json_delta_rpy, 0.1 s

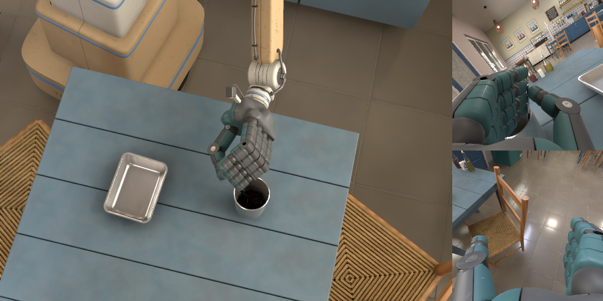R 636 -260 969, 65 47 -60, 59 -80 1, 156, tips 0 -96 181, 43 93 184, 14 93 184, -14 93 184, -43 93 184. L 473 641 891, 99 12 7, 14 -84 -53, 0, tips 0 13 179, 43 -9 183, 14 -9 183, -14 -9 183, -43 -9 183. Camera 974 802 2499, -32 -11 -94, -46 89 5

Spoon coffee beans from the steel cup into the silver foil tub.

{"left": {"position": {"x": -0.2, "y": -6.5, "z": 2.6}, "rotation": {"roll": 3.8, "pitch": 0.2, "yaw": 0.0}}}
